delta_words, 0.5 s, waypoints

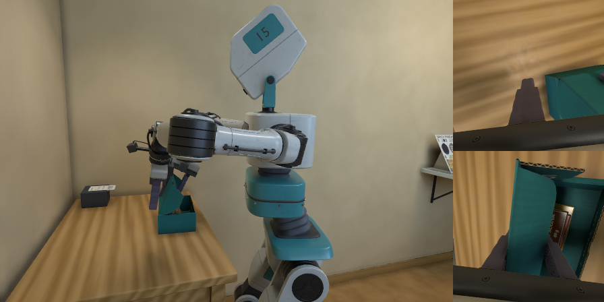R -231 355 1044, -42 90 -9, 88 43 20, 49. L -233 318 836, -20 95 23, -22 -27 94, 0. Base. Camera 468, 0 16 99, 100 -2 0

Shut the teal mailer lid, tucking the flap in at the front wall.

R right 9 up 32 away 2 tipaway 0 open 50 L down 1 away 1 tipaway 0 B500500500
